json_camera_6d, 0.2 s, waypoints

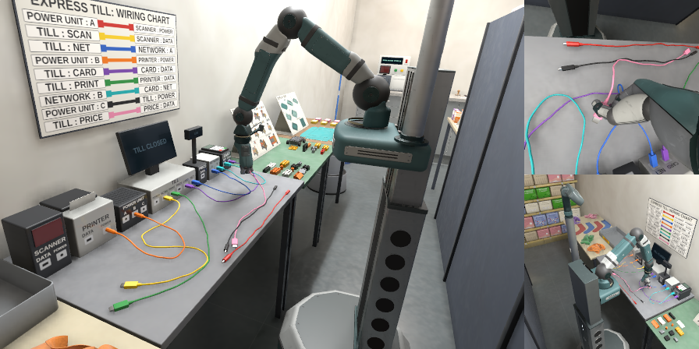R -78 -15 1316, -22 53 82, 21 84 -49, 0, tips 50 49 114, 20 46 119, 5 37 70. Base. Camera 1343, 5 -93 -36
{"arm": {"position": [-0.078, -0.015, 1.316], "rotation": [0.953, -0.064, 0.296, 0.210, 0.844, -0.493], "gripper": 0.000, "thumb": [0.050, 0.049, 0.114], "index": [0.020, 0.046, 0.119], "middle": [0.005, 0.037, 0.070]}, "base": [0.000, 0.000, 0.000]}

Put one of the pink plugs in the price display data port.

{"arm": {"position": [-0.059, -0.016, 1.322], "rotation": [0.987, -0.011, 0.161, 0.095, 0.849, -0.520], "gripper": 0.000, "thumb": [0.048, 0.049, 0.115], "index": [0.020, 0.045, 0.119], "middle": [0.005, 0.037, 0.070]}, "base": [0.000, 0.000, 0.000]}
